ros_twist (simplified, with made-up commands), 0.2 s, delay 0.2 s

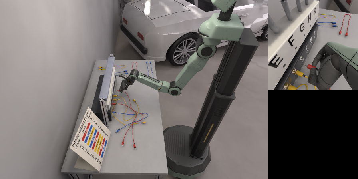R 684 5 898, 37 43 -82, 27 -90 -35, 0, tips 22 42 129, 24 67 132, 8 54 76, -13 52 67. Base. Camera 274 1068 1977, 19 -71 -68, -97 -24 -1

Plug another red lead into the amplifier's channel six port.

twist: {linear: {x: 0.044, y: 0.000, z: -0.043}, angular: {x: 0.00, y: 0.00, z: -0.07}}
gripper: {position: 0.000}
thumb: {thumb_x: 0.000, thumb_y: 0.000, thumb_z: 0.000}
index: {index_x: 0.000, index_y: 0.000, index_z: 0.000}
middle: {middle_x: 0.000, middle_y: 0.000, middle_z: 0.000}
ring: {ring_x: 0.000, ring_y: 0.000, ring_z: 0.000}
cmd_vel: {linear: {x: 0.000, y: 0.000}, angular: {z: 0.00}}
